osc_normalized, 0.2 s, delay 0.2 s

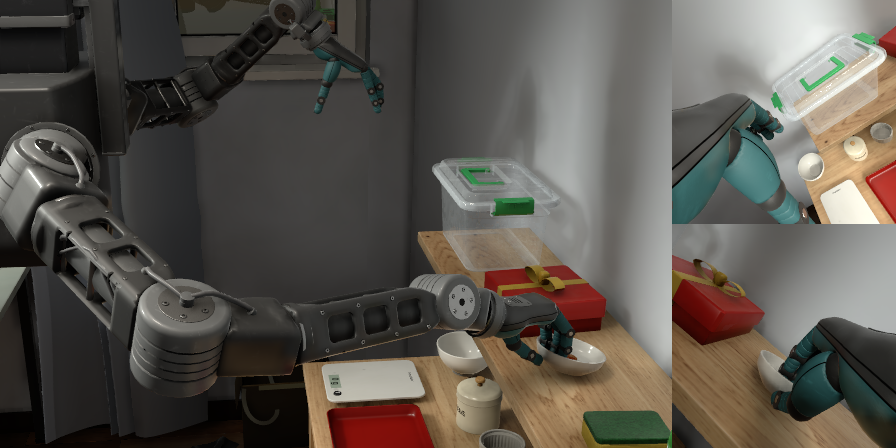R 716 -276 432, 43 16 -89, 83 31 46, 2, tips 16 39 123, 20 56 125, 3 54 125, -13 58 121. L 509 336 665, 0 0 -100, -100 0 0, 96, tips 15 12 123, 21 -106 124, 4 -106 125, -13 -107 122. Base. Camera 306 -1367 1027, 10 94 -33, 99 -10 0

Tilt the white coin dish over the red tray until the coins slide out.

[-0.240, -0.004, 0.063, 0.023, -0.069, 0.070, 1.00, 0.000, 0.000, 0.000, 0.001, -0.008, -0.001, 0.000, 0.000, 0.000, 0.000, 0.000, 0.000, 0.000, 0.000, 0.000, 0.000, 0.000, 0.000, -1.00, 0.000, 0.000, 0.000, 0.000, 0.000, 0.000, 0.000, 0.000, 0.000, 0.000, 0.000, 0.000, 0.000, 0.000, 0.000]
